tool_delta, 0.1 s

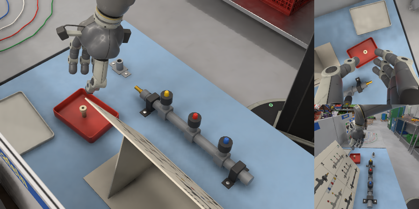R -151 709 700, -32 95 -3, -31 -7 95, 39, tips 0 -33 176, 30 30 178, 0 30 178, -30 30 178. Camera 865, 2 76 65, 100 -3 0

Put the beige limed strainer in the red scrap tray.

R495503473500499500501t500499500i500500500m500500500r500500500
